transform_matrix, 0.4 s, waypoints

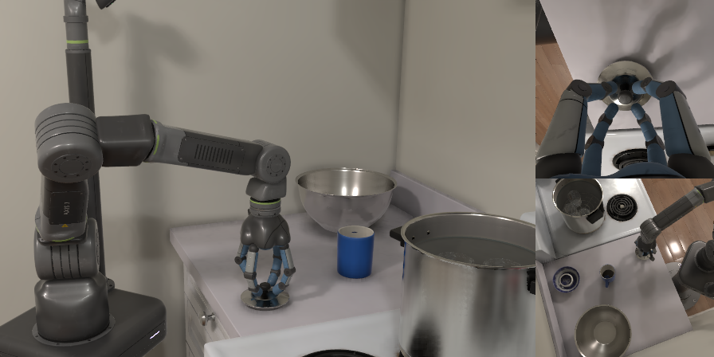R 382 147 37, 0 0 -100, 100 -9 0, 36, tips 0 -26 146, 26 0 146, 0 26 146, -26 0 146. Camera 902 -965 603, -40 87 -27, 91 42 0
matrix: 0.090 0.996 -0.002 0.382 0.996 -0.090 -0.002 0.147 -0.002 -0.002 -1.000 0.037; gripper: 0.036; thumb: 0.000 -0.026 0.146; index: 0.026 0.000 0.146; middle: 0.000 0.026 0.146; ring: -0.026 0.000 0.146

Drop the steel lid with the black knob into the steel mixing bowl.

matrix: 0.090 0.996 -0.002 0.382 0.996 -0.090 -0.002 0.147 -0.002 -0.001 -1.000 0.034; gripper: 0.019; thumb: 0.000 -0.017 0.145; index: 0.015 0.000 0.145; middle: 0.000 0.016 0.145; ring: -0.016 0.000 0.145
